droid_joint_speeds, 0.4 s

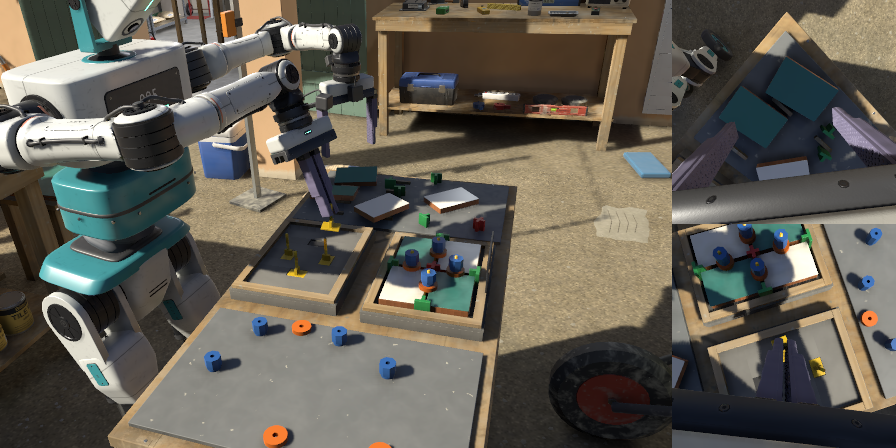R joints 97 1 -89 86 -106 94 102, 500 52 144, 38 -8 -92, -29 -96 -4, 4. L joints 106 82 -98 113 95 -97 1, 376 411 126, 0 0 -100, 50 87 0, 128. Torso joints 367. Camera 969 -827 659, -40 78 -48, 90 44 -4

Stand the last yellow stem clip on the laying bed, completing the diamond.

[-0.18, -0.38, -0.13, 0.01, -0.08, 0.03, 0.65, 1.00, 0.00, 0.00, 0.00, 0.00, 0.00, 0.00, 0.00, 0.00, 0.000]
